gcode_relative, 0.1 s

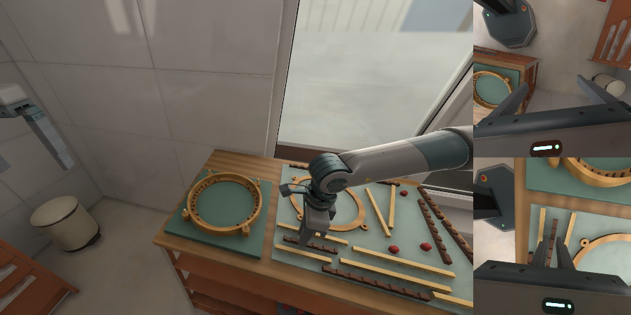R 411 -227 50, -1 0 -100, 94 -34 -1, 21. L 476 425 318, 0 0 -100, 0 100 0, 128. Base. Camera 142 -5 560, 80 -6 -59, -7 -100 0

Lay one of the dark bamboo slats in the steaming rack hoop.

T1 G91 G1 X0.0 Y0.0 Z0.0 A-0.1 B-0.2 C0.0 S21.4
T2 G91 G1 X-0.6 Y0.2 Z0.1
